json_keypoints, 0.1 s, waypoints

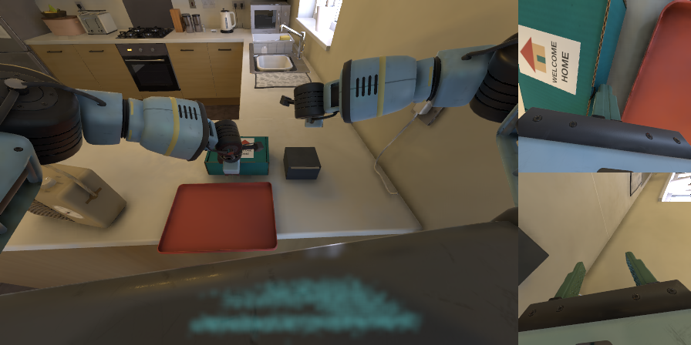R 606 -291 219, 67 -52 -52, 57 -8 82, 70. L 532 13 54, 34 -4 -94, -93 14 -35, 0. Base. Head -8 49. Camera 95 -11 526, 65 -9 -75, -14 -99 0
{"right": {"points": [525.3, -228.1, 282.0, 580.6, -286.9, 182.4, 632.0, -294.2, 256.0]}, "left": {"points": [490.9, 17.6, 166.5, 522.9, 14.1, 50.4, 541.4, 11.4, 57.4]}, "base": [0.0, 0.0, 0.000], "head": [-0.141, 0.854]}

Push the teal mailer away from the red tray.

{"right": {"points": [526.2, -227.6, 282.2, 581.4, -286.4, 182.6, 632.9, -293.6, 256.1]}, "left": {"points": [535.1, 11.4, 166.9, 567.0, 7.9, 50.8, 586.1, 4.9, 58.0]}, "base": [-0.2, 0.1, 0.000], "head": [-0.139, 0.854]}
